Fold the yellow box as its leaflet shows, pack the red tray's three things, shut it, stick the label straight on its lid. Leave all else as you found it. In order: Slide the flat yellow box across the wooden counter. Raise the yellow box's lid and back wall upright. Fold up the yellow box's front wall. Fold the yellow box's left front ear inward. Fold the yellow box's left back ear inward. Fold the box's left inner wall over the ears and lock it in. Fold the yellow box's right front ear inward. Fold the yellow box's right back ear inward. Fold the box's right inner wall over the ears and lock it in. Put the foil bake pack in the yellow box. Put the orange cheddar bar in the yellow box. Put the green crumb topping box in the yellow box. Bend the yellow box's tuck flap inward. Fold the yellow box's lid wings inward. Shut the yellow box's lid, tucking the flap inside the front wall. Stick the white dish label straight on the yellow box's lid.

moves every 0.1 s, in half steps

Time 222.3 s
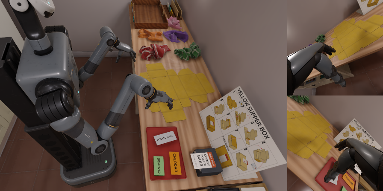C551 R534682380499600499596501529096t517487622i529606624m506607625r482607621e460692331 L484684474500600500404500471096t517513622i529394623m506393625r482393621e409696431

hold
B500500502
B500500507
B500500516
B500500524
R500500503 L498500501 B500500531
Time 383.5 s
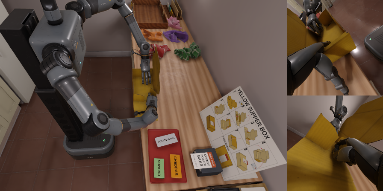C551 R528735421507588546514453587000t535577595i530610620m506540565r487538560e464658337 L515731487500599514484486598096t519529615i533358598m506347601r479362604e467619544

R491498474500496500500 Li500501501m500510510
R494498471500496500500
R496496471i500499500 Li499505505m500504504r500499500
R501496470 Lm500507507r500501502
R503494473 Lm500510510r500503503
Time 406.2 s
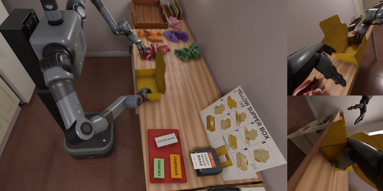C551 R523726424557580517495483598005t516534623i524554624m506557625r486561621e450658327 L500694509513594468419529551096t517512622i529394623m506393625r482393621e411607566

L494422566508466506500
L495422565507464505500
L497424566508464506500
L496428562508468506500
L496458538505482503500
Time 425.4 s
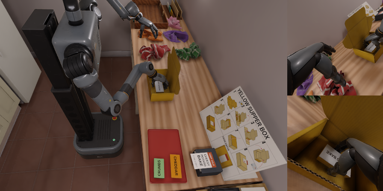C551 R545728458500600500600500510066t517505623i527587625m506588624r484588621e471690380 L522674529516597480405521524096t517512622i529394623m506393625r482393621e418584556

R495414488500502500500t500502500i500499500m500499500e517492498
R494410481498504501500m500499500e514492501
R494410471498508501500i500501500e513494502
R494422460500512500500e509496498
R499446440500520500500e497500487
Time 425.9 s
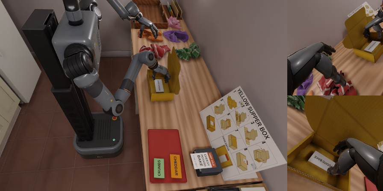C551 R544702451501600500600499504062t517508624i527586625m506586624r484586621e475689380 L522674529516597480405521524096t517512622i529394623m506393625r482393621e418584556

R503468421498528501500e487504479
R505486408498534501500e479506473
R505494403500538500500e474506470
R506496400500538500500e474506470
R506498400500536500500e475504471
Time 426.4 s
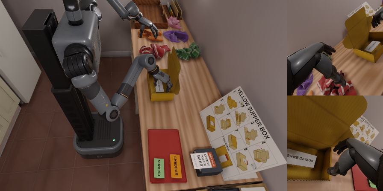C551 R544698430500600501597500476062t517508623i527586625m506586624r484586621e469690372 L522674529516597480405521524096t517512622i529394623m506393625r482393621e418584556

R507500401498534501500e475502471
R509500400498528501500e475500468
R512504397e469496455
R513510399500500500500e464492444
R516514396499492498500
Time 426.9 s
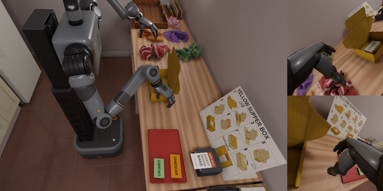C551 R547698399500600501590500456062t517508623i527586625m506586624r484586621e460690361 L522674529516597480405521524096t517512622i529394623m506393625r482393621e418584556

R517516398499486498500
R519516396499484498500
R519516396500484500500
R519516396500484500500
R519516396499484498500
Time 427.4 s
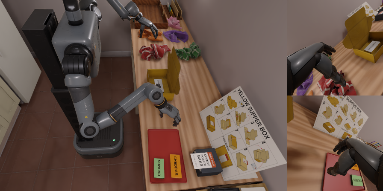C551 R551703371500600501595500469062t517508623i527586625m506586624r484586621e449685347 L522674529516597480405521524096t517512622i529394623m506393625r482393621e418584556

R516516396499484498500e473472457
R517516398499486498500e480472459
R517516398499486498500
R517518395500484500500
R517516398500484500500
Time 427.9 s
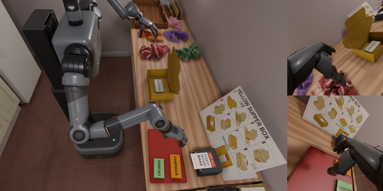C551 R555707345500600500598500482062t517508623i527586625m506586624r484586621e445678337 L522674529516597480405521524096t517512622i529394623m506393625r482393621e418584556

R517516398499484498500
R519516396499484498500
R517514403500486500500
R510508441500492500500
R503502482
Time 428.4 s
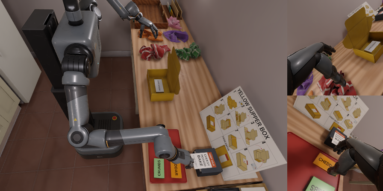C551 R560711318500600501600500497062t517508623i527586625m506586624r484586621e448671330 L522674529516597480405521524096t517512622i529394623m506393625r482393621e418584556

R500498500
hold
hold
hold
R500502500
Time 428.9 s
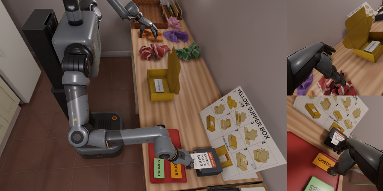C551 R560711318500600500600500497062t517508623i527586625m506586624r484586621e448671330 L522674529516597480405521524096t517512622i529394623m506393625r482393621e418584556

R498502501
hold
hold
hold
R501522502500500497500
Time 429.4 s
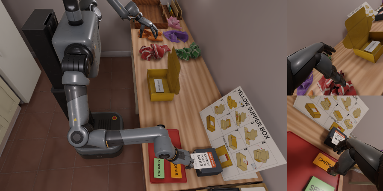C551 R560711318500600500600500497062t517508623i527586625m506586624r484586621e448671330 L522674529516597480405521524096t517512622i529394623m506393625r482393621e418584556

R501544504499500496500
R500550506499500496500
R500546506500500494500
R498540504
R498534501
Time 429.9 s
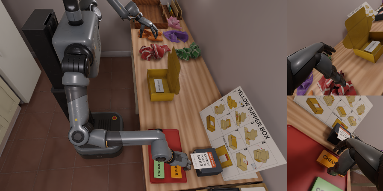C551 R560723319504600500600496497062t517508623i527586625m506586624r484586621e446675334 L522674529516597480405521524096t517512622i529394623m506393625r482393621e418584556

R500528500
R500522500499500498500
R500512500
R498506501
hold
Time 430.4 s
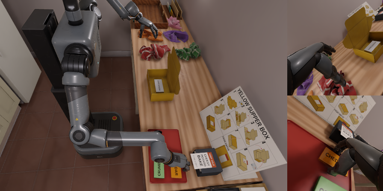C551 R560727319505600500600495497062t516508623i527586625m506586624r484586621e447676335 L521674529516597480405521524096t517512622i529394623m506393625r482393621e418584556

hold
Rt501504500i500497500m500497500r500497500
Rt501506500i499495500m500495500r500495500
Rm500495500
Ri500495500m500495500r500495500
Rt501506500i500495500m500495500r500495500
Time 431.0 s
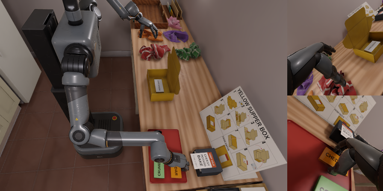C551 R560727319504600500600496497055t516509623i527581625m506581624r484581621e447676335 L521674529516597480405521524096t517512622i529394623m506393625r482393621e418584556

Ri500495500m500495500r500495500
Ri500495500m500495500r500495500
Rt500503500i500499500m500501500r500495500
Rt501507500i500498500m500500499r500499500
Rt501512500i500497500m500499500r500499500
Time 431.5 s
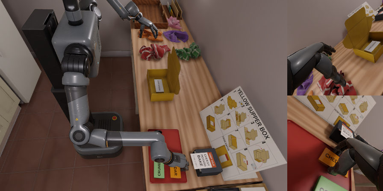C551 R560727319504600500600496497051t516510623i526577625m506578624r485577621e447676335 L521674529516597480405521524096t517512622i529394623m506393625r482393621e418584556

Rt501514499i500495499
Rm500497500
Rt501513499i500494499m500496499
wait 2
R500480506
R497456515
R493438535
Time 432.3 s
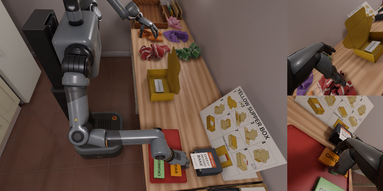C551 R560721322504600500600496497050t517511623i526577625m506577624r485577621e445675334 L522674529516597480405521524096t517512622i529394623m506393625r482393621e418584556

R487434559500498500500
R486434576
R486440584501498502500
R484452591501496502500
R483466597
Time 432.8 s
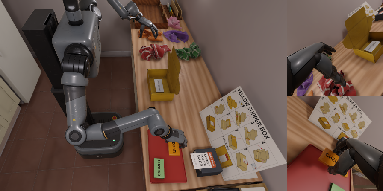C551 R556706344504600500600496499050t517511623i526577625m506577624r485577621e442676335 L522674529516597480405521524096t517512622i529394623m506393625r482393621e418584556

R482476601501498502500
R481482604501496502500
R481484606
R481486606498496501500
R481488606500496503500
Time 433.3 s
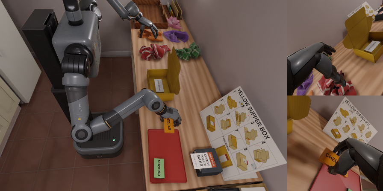C551 R551701373503600499600497502050t517511623i526577625m506577624r485577621e445681340 L522674529516597480405521524096t517512622i529394623m506393625r482393621e418584556

R483486605501496502500
R481486604
R480486605501496502500
R481486606
R484488607500496503500
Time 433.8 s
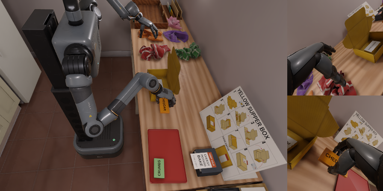C551 R546698402502600500600498505050t517511623i526577625m506577624r485577621e454686349 L522674529516597480405521524096t517512622i529394623m506393625r482393621e418584556

R487494607
R490498607501496502500
R491500606
R492502607501496502500
R494504609501496502500
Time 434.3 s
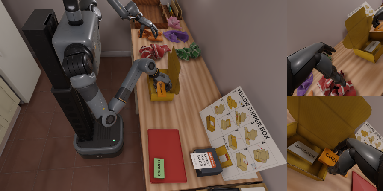C551 R544698431501600500600499508050t517511623i526577625m506577624r485577621e466689365 L522674529516597480405521524096t517512622i529394623m506393625r482393621e418584556

R494506606500496500500
R494512600500496500500e534496558
R497520588e528494550
R500538567501498502500
R502554546
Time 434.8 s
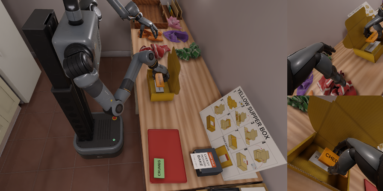C551 R543705454500600500600500510050t517511623i526577625m506577624r485577621e475689380 L522674529516597480405521524096t517512622i529394623m506393625r482393621e418584556

R505562527
R506560516t500513499
R504548510
R501536504
R500530500
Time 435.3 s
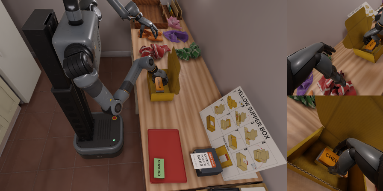C551 R544719458500600500600500510050t516511623i526577625m506577624r485577621e472690382 L522674529516597480405521524096t517512622i529394623m506393625r482393621e418584556

R500524500
R500514500
R499504498
R499502498
hold
Rt500510500i500496500m500497500
Rt500503500i500499500m500499500r500499500
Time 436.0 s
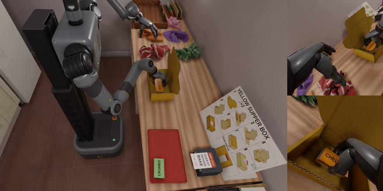C551 R544721458500600500599500510050t516511623i526577625m506577624r485577621e472690381 L522674529516597480405521524096t517512622i529394623m506393625r482393621e418584556

Rt500499500i500501500m500501500r500501500
Rt500499500i500501500m500501500r500502500
Rt500498500i500502500m500502500r500503500
Rt500498500i500503500m500503500r500503500
Rt500496500i501506500m500506500r499506500
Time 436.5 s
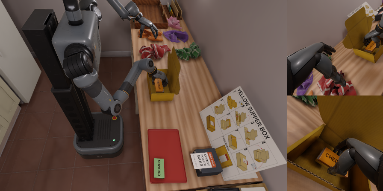C551 R544721458500600500600500510055t516508624i527579625m506580625r484580621e471690381 L522674529516597480405521524096t517512622i529394623m506393625r482393621e418584556

Rt500498500r499506500
Rt501501500m500504500
R500500500i500502500
hold
Rt500501500
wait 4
R502498499
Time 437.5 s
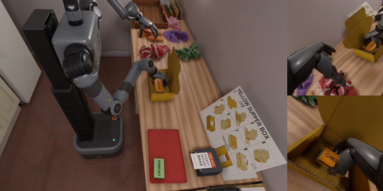C551 R544721458500600500600500510060t517508624i527585625m506585624r484586621e471690381 L522674529516597480405521524096t517512622i529394623m506393625r482393621e418584556

hold
hold
hold
R497468497t500498500i500502500m500502500r500502500
R495434491e516494497
R494416481r500501500
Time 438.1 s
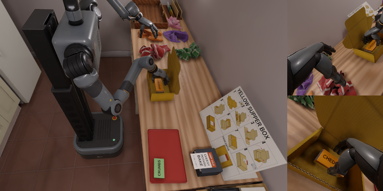C551 R544714457500600500599500510063t517507624i527586625m506586624r484587621e473690381 L522674529516597480405521524096t517512622i529394623m506393625r482393621e418584556

R494416468
R497432447
R500452426499502498500
R502474408499504498500
R505488395
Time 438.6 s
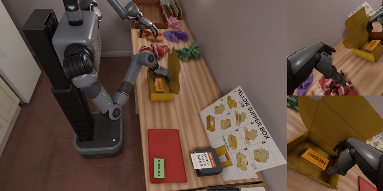C551 R543698441501600500600499509064t517506624i527587625m506587624r484587621e471689372 L522674529516597480405521524096t517512622i529394623m506393625r482393621e418584556

R505496393500502500500e462494429
R506496391500504500500e460490429
R506496391499504498500
R505500393499504498500
R500504394
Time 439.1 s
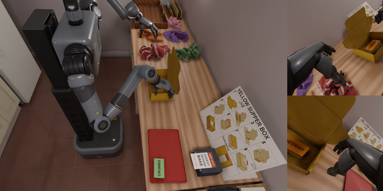C551 R544697411502600500600498506064t517506624i527587625m506587624r484587621e459687354 L522674529516597480405521524096t517512622i529394623m506393625r482393621e418584556

R498510393500504500500
R496514392
R495516393498504501500
R495516393498504501500
R495516393500504500500
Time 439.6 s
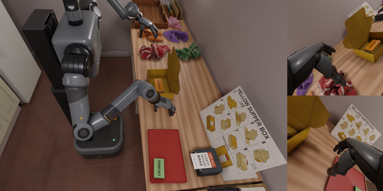C551 R543700382501600500600499503064t517506624i527587625m506587624r484587621e442682343 L522674529516597480405521524096t517512622i529394623m506393625r482393621e418584556

R492518393500504500500
R494518392498504501500
R494516392498504501500
R494516392
R492518393499504498500
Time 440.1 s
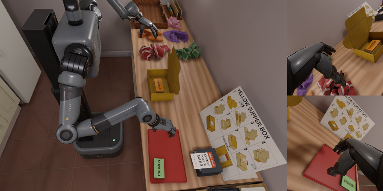C551 R541705353500600500600500501064t517506624i527587625m506587624r484587621e430677337 L522674529516597480405521524096t517512622i529394623m506393625r482393621e418584556

R493518395
R493516395498504501500
R493516395
R495516393500504500500
R494516402500504500500
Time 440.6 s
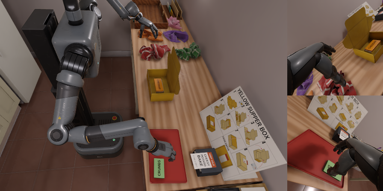C551 R539709326500600500600500498064t517506624i527587625m506587624r484587621e426671332 L522674529516597480405521524096t517512622i529394623m506393625r482393621e418584556

R496510440
R499502480
hold
hold
hold
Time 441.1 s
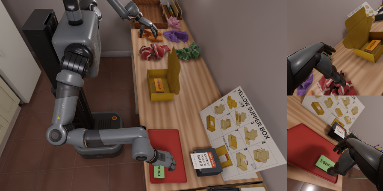C551 R538711316500600500600500496064t517506624i527587625m506587624r484587621e427670331 L522674529516597480405521524096t517512622i529394623m506393625r482393621e418584556

hold
R500522500
R501544502
R501550502
R501546502
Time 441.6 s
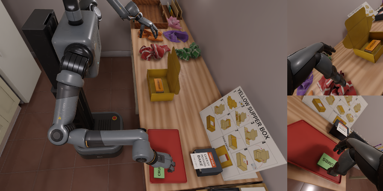C551 R538717316500600500600500496064t517506624i527587625m506587624r484587621e427672333 L522674529516597480405521524096t517512622i529394623m506393625r482393621e418584556

R498540501
R500530500
R500526500
R500524500
R500514500
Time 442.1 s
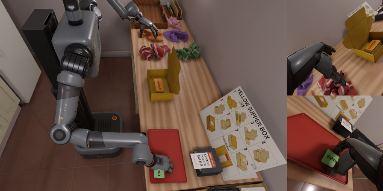C551 R538727316500600500600500496064t517506624i527587625m506587624r484587621e427674335 L522674529516597480405521524096t517512622i529394623m506393625r482393621e418584556

hold
hold
Rt500503500i500497500m500497500r500498500
Rt500505500i500495500m500495500r500495500
Rt500505500m500495500
Rt500505500i500495500m500495500r500495500
